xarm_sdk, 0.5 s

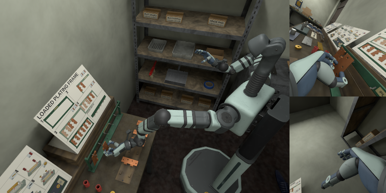R 480 -176 335, 38 91 17, 83 -41 37, 81, tips 13 -10 103, 18 89 104, 3 90 105, -11 90 102. L 478 678 110, 87 48 -9, 48 -87 5, 16, tips 14 -19 91, 14 -59 92, 5 -37 57, -9 -35 50. Base. Camera -71 869 1103, 50 -47 -73, -68 -73 -1
right.set_servo_cartesian([479.6, -175.8, 334.9, 65.0, -65.9, -179.4])
right.set_gripper_position(850)
right.move_thumb(12.5, -10.3, 103.3)
right.move_index(17.8, 89.0, 104.3)
right.move_middle(3.3, 89.6, 105.3)
right.move_ring(-10.6, 89.9, 102.2)
left.set_servo_cartesian([478.0, 678.4, 109.7, 152.6, -84.4, 56.2])
left.set_gripper_position(171)
left.move_thumb(13.8, -18.8, 90.6)
left.move_index(13.9, -58.7, 91.9)
left.move_middle(5.4, -36.5, 57.1)
left.move_ring(-8.5, -34.9, 50.4)
base.move(0.0, 0.0, 0.0)

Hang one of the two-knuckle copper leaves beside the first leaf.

right.set_servo_cartesian([479.2, -176.0, 335.1, 64.9, -65.9, -179.3])
left.set_servo_cartesian([491.7, 687.2, 105.7, 150.9, -85.6, 58.0])
left.set_gripper_position(17)
left.move_thumb(13.6, -20.7, 90.1)
left.move_index(14.7, -53.7, 90.1)
left.move_middle(5.4, -36.5, 57.6)
left.move_ring(-8.5, -34.9, 50.3)
base.move(0.0, 0.2, 0.0)
